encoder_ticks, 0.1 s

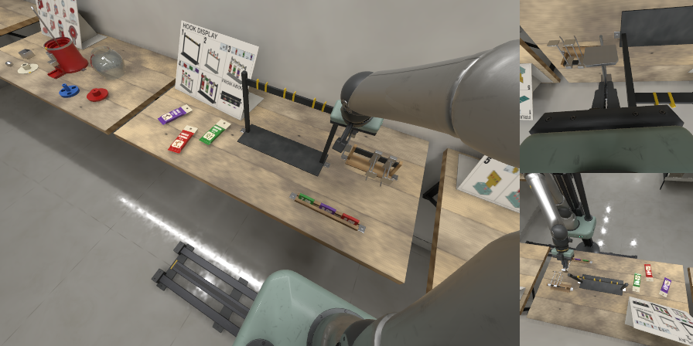R joints -13 8 16 118 -40 33 57, 516 179 250, 54 -6 -84, 0 100 -7, 3. Torso joints 494. Base. Camera -5 185 693, 49 28 -83, 49 -87 0
1896,2140,2233,3386,1597,2424,2698,3,494,0,0,2048

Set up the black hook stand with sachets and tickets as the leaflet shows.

1867,2119,2263,3346,1640,2504,2684,0,494,0,0,2048
